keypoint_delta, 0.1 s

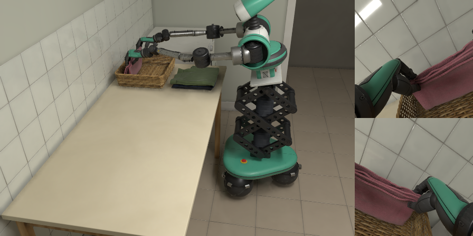R -306 903 2429, -54 84 -4, -83 -53 18, 7, tips 15 30 126, 22 53 126, 4 52 126, -13 47 122, -27 49 110. L -351 903 2226, -49 84 24, 83 53 -18, 8, tips 15 -27 127, 23 -49 125, 4 -50 126, -13 -48 122, -28 -49 110. Base. Camera 1046, -2 52 86, 100 4 0

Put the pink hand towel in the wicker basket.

R506504499496496501507504498t502523493i499490496m501493497r500499500l500500500 L506503499495497501507505498t502473492i498510496m501506497r500500500l500499500 B500500500
